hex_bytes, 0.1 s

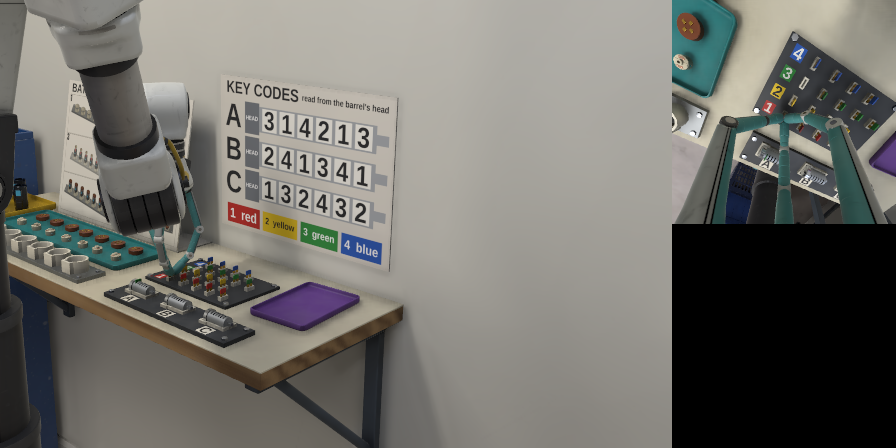R -280 496 1364, 0 100 0, 77 0 -64, 0, tips 0 -7 199, 5 4 199, -5 4 199. Camera 524, 1 28 96, 100 -3 0

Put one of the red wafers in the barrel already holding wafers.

7F68097C0800800800FFF800800800800800800800800800
